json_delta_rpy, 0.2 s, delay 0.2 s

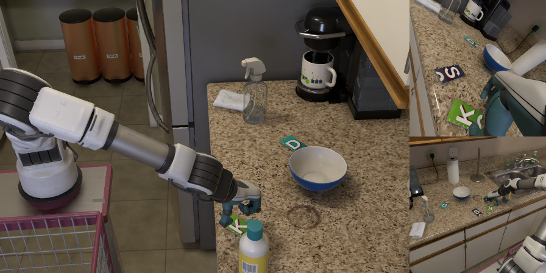R 21 -604 42, -4 -3 -100, 58 -82 0, 33, tips 15 14 109, 15 80 110, 6 43 75, -10 40 66. Camera -834 -478 951, 79 -4 -61, -7 -100 -3

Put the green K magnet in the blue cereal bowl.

{"arm": {"position": {"x": 0.2, "y": 0.1, "z": -12.2}}}
